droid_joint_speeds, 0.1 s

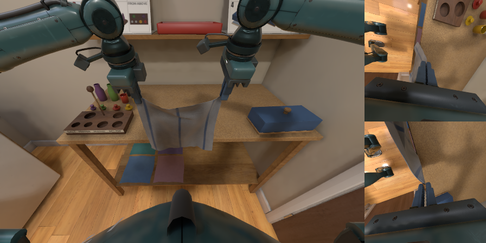R joints 120 37 -95 104 104 -92 -23, 454 -132 289, 23 0 -97, 97 -1 23, 6. L joints 110 39 -85 106 97 -97 158, 455 141 273, 24 0 -97, 97 0 24, 2. Torso joints 301. Base. Head 0 41. Camera 113 0 476, 75 0 -66, 0 -100 0

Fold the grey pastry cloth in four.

[-0.13, -0.05, -0.05, -0.17, -0.17, 0.10, -0.13, 0.94, -0.12, -0.05, -0.07, -0.14, -0.18, 0.11, -0.12, 1.00, 0.000, 0.000, 0.000, 0.00, 0.00, 0.00]
